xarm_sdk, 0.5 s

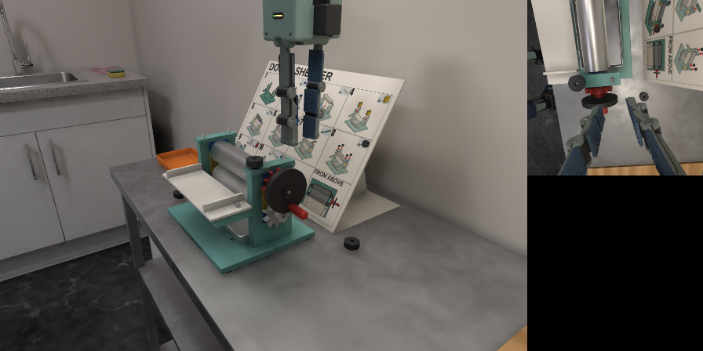R 512 26 1020, 0 -1 -100, 98 20 -1, 36. Base. Camera 186 -389 1171, 49 78 -40, 84 -54 -2
arm.set_servo_cartesian([512.1, 26.1, 1019.7, -179.7, 0.4, 101.6])
arm.set_gripper_position(222)
base.move(0.0, 0.0, 0.0)

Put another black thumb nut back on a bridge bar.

arm.set_servo_cartesian([561.7, -2.4, 984.7, -180.3, 0.3, 159.9])
base.move(-0.1, 0.1, 0.0)
